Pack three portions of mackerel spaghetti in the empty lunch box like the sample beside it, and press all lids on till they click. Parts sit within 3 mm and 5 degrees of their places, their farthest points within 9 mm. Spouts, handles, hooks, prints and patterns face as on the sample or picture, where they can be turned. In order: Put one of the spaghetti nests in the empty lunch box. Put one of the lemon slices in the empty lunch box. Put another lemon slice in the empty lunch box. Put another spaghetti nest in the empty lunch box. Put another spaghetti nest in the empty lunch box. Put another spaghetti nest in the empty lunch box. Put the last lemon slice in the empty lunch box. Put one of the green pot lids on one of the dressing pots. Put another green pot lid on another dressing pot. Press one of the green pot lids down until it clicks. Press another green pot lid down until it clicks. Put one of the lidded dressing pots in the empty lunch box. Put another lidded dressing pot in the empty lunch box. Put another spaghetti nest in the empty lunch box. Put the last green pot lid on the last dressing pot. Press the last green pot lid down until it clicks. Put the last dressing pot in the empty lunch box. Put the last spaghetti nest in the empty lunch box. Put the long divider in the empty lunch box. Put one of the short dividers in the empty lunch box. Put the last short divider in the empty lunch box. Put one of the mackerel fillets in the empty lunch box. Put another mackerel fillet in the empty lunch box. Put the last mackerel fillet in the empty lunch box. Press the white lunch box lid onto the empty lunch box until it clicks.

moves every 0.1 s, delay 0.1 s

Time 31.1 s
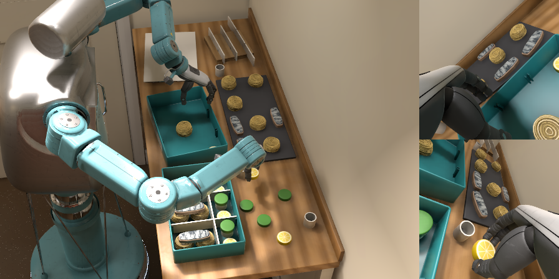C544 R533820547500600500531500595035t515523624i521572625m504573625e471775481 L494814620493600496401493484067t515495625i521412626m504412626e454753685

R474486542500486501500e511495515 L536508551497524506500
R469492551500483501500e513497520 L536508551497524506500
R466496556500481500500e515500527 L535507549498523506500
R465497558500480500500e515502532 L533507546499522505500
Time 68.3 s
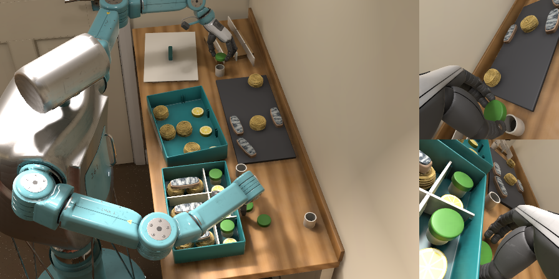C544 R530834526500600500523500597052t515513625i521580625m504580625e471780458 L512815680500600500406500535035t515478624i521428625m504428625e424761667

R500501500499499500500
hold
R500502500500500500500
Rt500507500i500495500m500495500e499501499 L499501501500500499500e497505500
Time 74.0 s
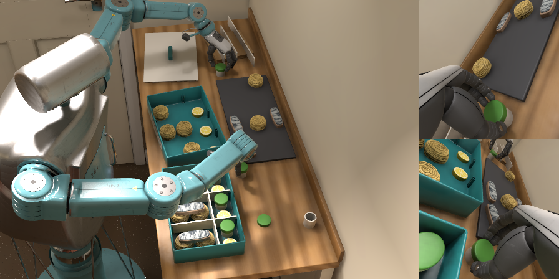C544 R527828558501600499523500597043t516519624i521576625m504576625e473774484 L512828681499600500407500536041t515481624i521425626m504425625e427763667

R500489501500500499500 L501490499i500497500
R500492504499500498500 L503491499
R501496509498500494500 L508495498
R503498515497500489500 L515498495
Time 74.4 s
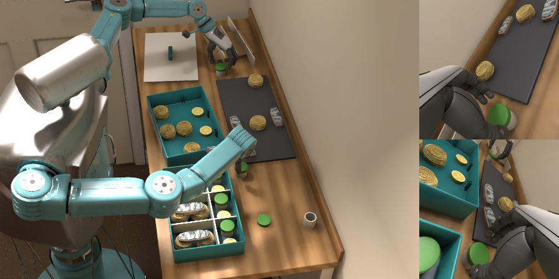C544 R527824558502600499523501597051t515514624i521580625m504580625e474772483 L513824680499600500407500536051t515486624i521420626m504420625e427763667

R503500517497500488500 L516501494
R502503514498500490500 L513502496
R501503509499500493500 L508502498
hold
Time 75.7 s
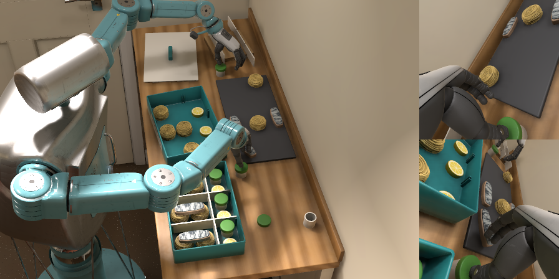C544 R528826566520598495523501597052t515513624i521580625m504580625e473771487 L519824678500600500407500536051t515486624i521420626m504420625e433762666

R501512499
R501514498
R501517498t503502501e500506498
R502519497t504503501
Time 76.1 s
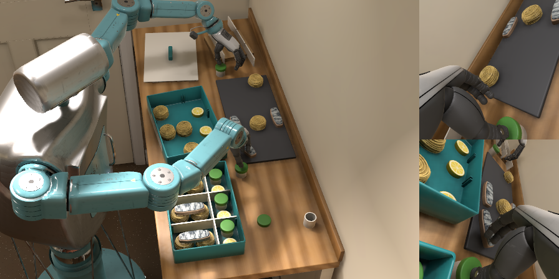C544 R528826566521598494523501597053t512512624i521580625m504580625e473771488 L519824678500600500407500536051t515486624i521420626m504420625e433762666

R502501500500500500500t506503501
R503501498501500501500t507504502
hold
Rt501501500 L499499500
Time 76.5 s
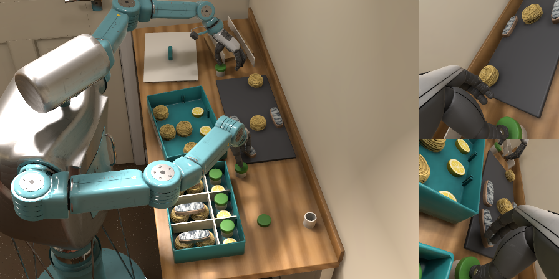C544 R529826566520598492523503597052t516513625i521580625m504580625e473770489 L520825678499600500407500536051t515486624i521420626m504420625e433762666

hold
hold
R501499498502499500500
R500495496t501500500
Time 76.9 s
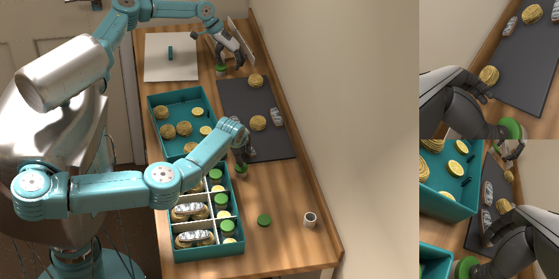C544 R528826566520598493523502597051t515514624i521580625m504580625e473770488 L520824678500600500407500536051t515486624i521420626m504420625e433762666

R498494490
R495495483t499499500
R495499481
R496503484
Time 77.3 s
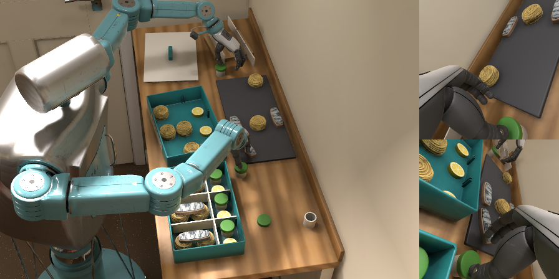C544 R527824562520598495522500597051t516514624i521580625m504580625e474769482 L520824678500600500407500536051t515486624i521420626m504420625e433762666

R498508492
R499512498
R499512500
R500510500
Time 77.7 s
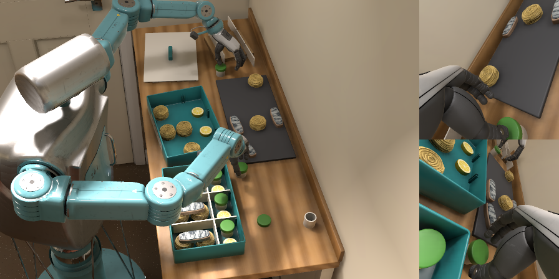C544 R526827558520598495522500597051t516513624i521580625m504580625e475771477 L520824678499600500407500536051t515486624i521420626m504420625e433762666

hold
hold
hold
R500500500 L500502500
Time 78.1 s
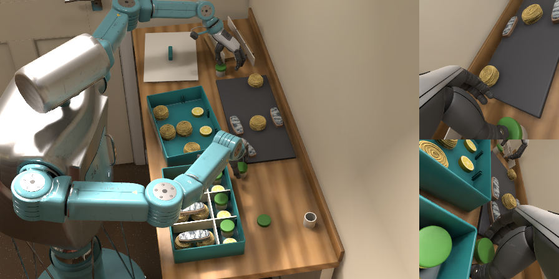C544 R526829558520598495522500597051t516513624i521580625m504580625e474772477 L520824678499600500407500536051t515486624i521420626m504420625e433762666

L500504500
L500505500
L500506500
L500507500
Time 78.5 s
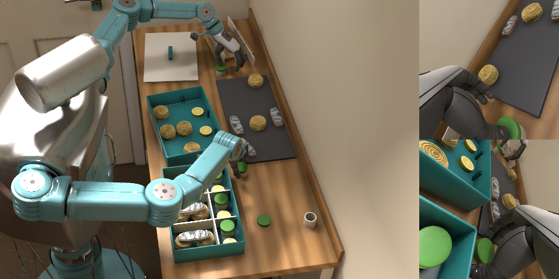C544 R526829558520598495522500597051t516513624i521580625m504580625e474772477 L520825678500600500407500536051t515486624i521420626m504420625e433762666

L499510500
L499512501
L499513501
L498516501t501499501
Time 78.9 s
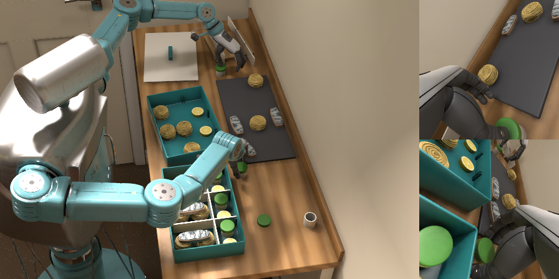C544 R526829557520598495522500597051t516513624i521580625m504580625e474772477 L520826678499600500406499535053t515488624i521420626m504420625e434762666

L498518501t501498501
L501502502500500500500t501497501
hold
Lt501498501
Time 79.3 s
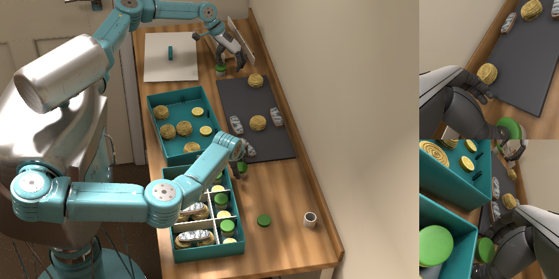C544 R526830558520598495522500597051t516513624i521580625m504580625e474773477 L521826679497600501406497535052t515487625i521420626m504420625e436762665

Lt500497500
Lt500498500
L500503500
hold
L500499500
L500495500
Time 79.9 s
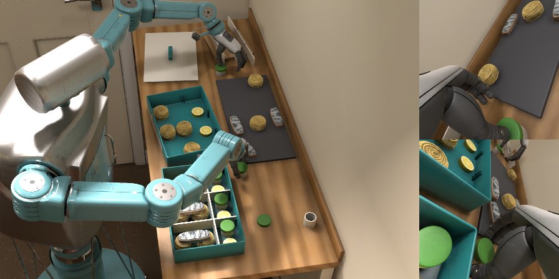C544 R526829558520598495522500597051t516513624i521580625m504580625e474772477 L521826678498600500406498535052t515487625i521420626m504420625e435762666

L494493502
L484494505t500501500
L480498506
L483502505
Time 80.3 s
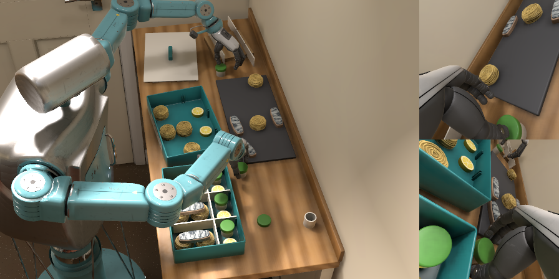C544 R526829558520598495522500597051t516513624i521580625m504580625e474772477 L518824679499600500406499535050t515485625i521420626m504420625e431762666

L490507503
L496510501
L499511500
L500510500
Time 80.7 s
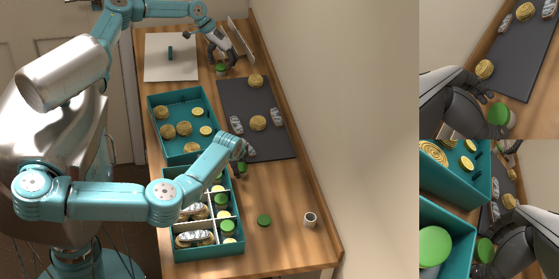C544 R526829558520598495522500597051t516513624i521580625m504580625e474772477 L513826681499600500406499535051t515486625i521420626m504420625e427763667

L500507500
L500503500
hold
hold
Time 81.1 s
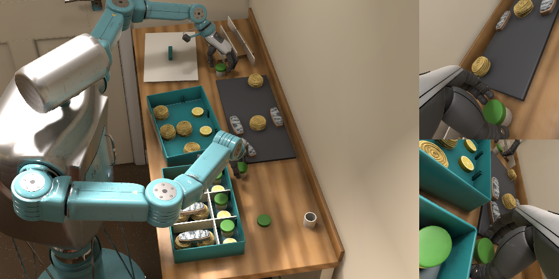C544 R526829558520598495522500597051t516513624i521580625m504580625e474772477 L513829681499600500406499535051t515486625i521420626m504420625e428763667

Rt500504500i500497500m500496500 Lt500496500i500504500m501504500
Rt500510500i500491500m500490500 Lt500490500i500510500m501510500
Rt500501500i500498501m500498500 Lt500498500i500502500m500501500
Rt500505499i500497500m500499499 Lt500493499i500504499m500502500
Rt499502500i500498500m500497500 Lt500498500i500504500m500503500
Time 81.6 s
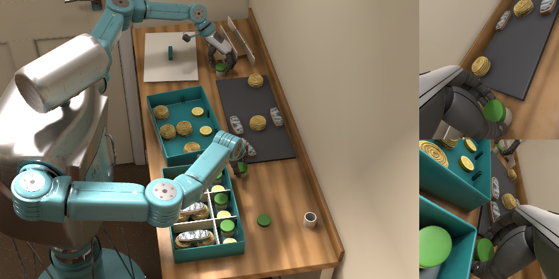C544 R526829558520598495522500597041t516519625i521575626m504574625e474772477 L513829681499600500406499535040t515481625i521426626m504425625e428763667

Rt500504500i500494500 Lt500496500i500506500
Rt500503500 Lt500501500i500499500m500505500
Rt500501500i499500500m501500500 Lt500497499i500502499m500500499
Rt500505499i500499499m500499499 Lt501492498i500504499m500500499
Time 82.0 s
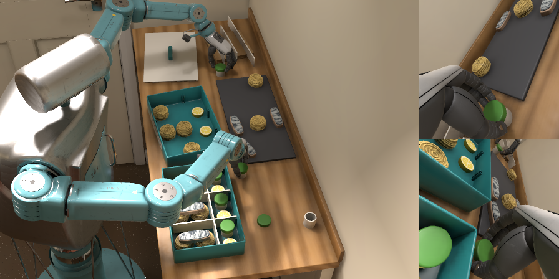C544 R526829558520598495522500597037t515520625i521572626m504572626e474772477 L513829681499600500406499535037t515480625i521428626m504428626e428763667

Rt501509499i500496499m500498499 Lt501488498i500507499m500502499
R500497500t501511498i500494499m500497499 L500498499t501489498i500507499
R500488500 L498489497m500504499
R500477498500499500500t500510498i499493499m500495499 L495480492i499508498
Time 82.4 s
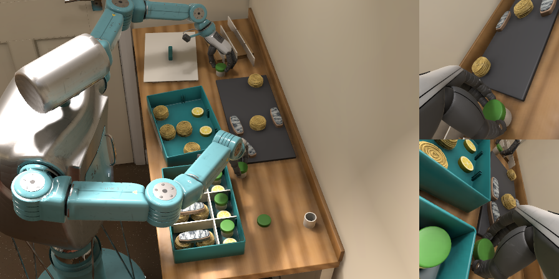C544 R526828558520598495522500597035t515522624i521572625m504572625e474772477 L513828681499600500406499535035t515478624i521428625m504427625e427763667

R499468493500498500500 L488475483500501500500
R498464486500496500500 L482475473500502500500t500490498
R498469477500493500500 L475476463500503500500e464504501
R497477469500491500500 L470479455500503500500
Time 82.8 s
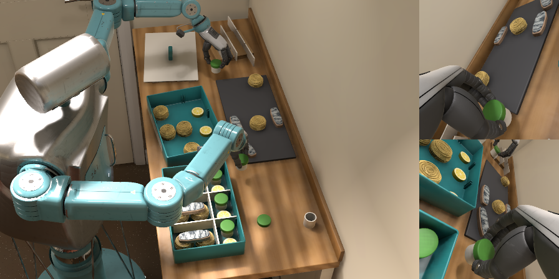C544 R526815554520598496518500598035t515522624i521572625m504572625e475766473 L507818672499600501407499537035t515478624i521429625m504428625e419762668

R496486459500488500500 L468480451499503500500
R495493450500485501500e494502460 L467482451499504501500
R495498443500483501500e491505458 L468483452499504501500
R495500439500481500500e488507460 L470486455499504500500
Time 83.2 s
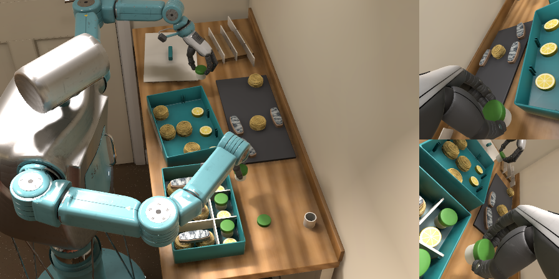C544 R524809535521598500499500600035t515522624i521572625m504572625e474765458 L493809651499600501409499542035t515478624i521429625m504428625e403763667

R494501437499480500500e487508464 L473491460499503500500
R494501437499481501500e487506469 L477499466499503501500
R495502438500481501500e487504473 L483509474
R495501442500482501500 L488518481499502501500
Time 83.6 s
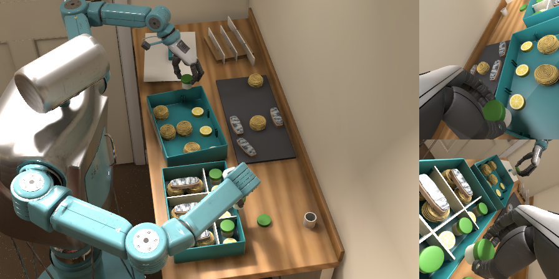C544 R522809508520598506471500596035t515522624i521572625m504572625e468768442 L482807635500600501411499545035t515478624i521429625m504428625e393764664

R495501449499485501500 L492526487
R496501459499488501500 L495530492
R498501469499490501500 L498527497
R499501479500493500500 L499520499e501504500
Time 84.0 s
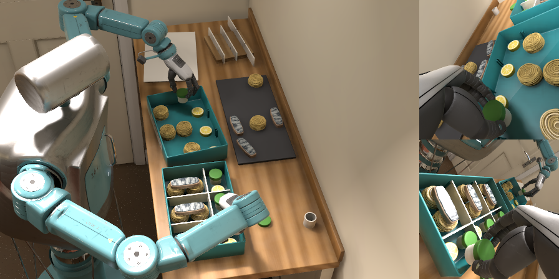C544 R520809488518598510451500587035t515522624i521572625m504572625e464769434 L479818630499600500411499547035t515478624i521429625m504428625e391763663

R499501490 L499510500e499503500
hold
R500500500 L500500500
hold
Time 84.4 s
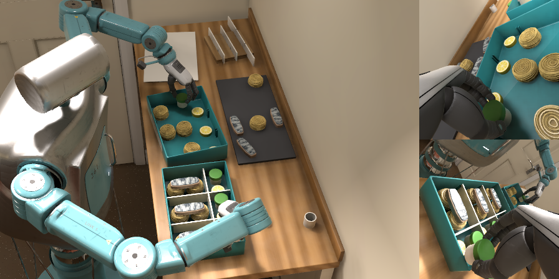C544 R519809484518598511447500585035t515522624i521572625m504572625e463769433 L479822630499600500411499547035t515478624i521429625m504428625e391764663

R500500500499500500500
hold
hold
L500501500
